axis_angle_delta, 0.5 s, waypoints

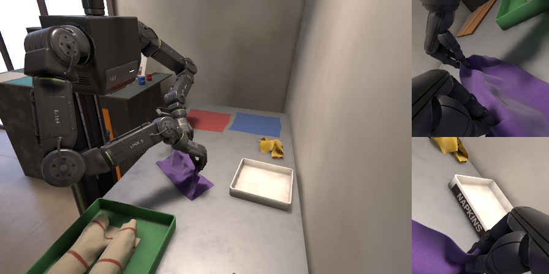R 424 -60 892, 10 4 -99, 92 37 10, 0, tips 13 33 106, 19 42 105, 5 42 107, -11 39 102, -23 40 92. L 319 55 892, 6 -6 -100, -64 76 -9, 0, tips 9 -37 103, 18 -39 104, 4 -42 106, -11 -38 102, -23 -40 92. Base. Camera 613 -721 1383, -21 85 -48, 97 26 3

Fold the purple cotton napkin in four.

right position: -0.2 -1.2 2.3; rotation: -0.20 -0.98 0.00 1.8; gripper: 0.0; thumb: 0.3 3.0 -1.4; index: -0.3 -1.6 -0.8; middle: -0.1 -1.0 -0.5; ring: 0.0 0.0 0.0; little: 0.0 0.1 0.0
left position: 0.6 -0.3 2.3; rotation: 0.56 -0.83 0.01 2.0; thumb: 0.7 -2.2 -1.1; index: -0.2 1.3 -0.6; middle: -0.1 0.8 -0.4; ring: 0.0 0.0 0.0; little: 0.0 0.0 0.0
base: 0.0 0.0 0.0
